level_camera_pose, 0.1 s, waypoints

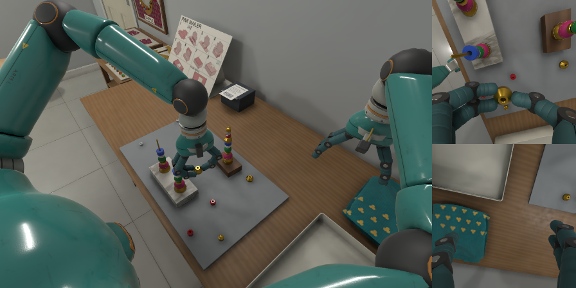R 307 418 346, -1 100 1, -80 -1 59, 126, tips 0 -75 146, 12 74 147, -12 74 147. L -55 484 382, 0 100 1, 94 0 34, 16, tips 0 18 129, 12 -16 131, -12 -16 130. Base. Camera 642, -1 71 71, 100 2 0
R577604336499600501420499559126t500500500i500500500m500500500 L486621345500600501594500534016t500500500i500500500m500500500 B500500500

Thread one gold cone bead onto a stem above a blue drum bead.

R576604336500600500420500559126 L477611350500600500600500507001t500498499i500502499m500502499 B500499500
